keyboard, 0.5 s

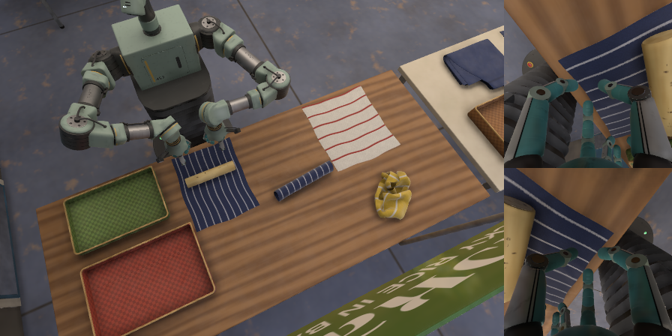R -301 1157 520, -1 100 0, -38 0 92, 36, tips 0 -26 146, 22 13 146, -22 13 146. L -143 1157 587, 0 100 0, 44 0 -90, 36, tips 0 26 146, 22 -13 146, -22 -13 147. Base. Camera 1203, 0 93 37, 100 -1 0

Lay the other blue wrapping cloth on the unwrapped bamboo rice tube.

R> f4 L> a1 f4
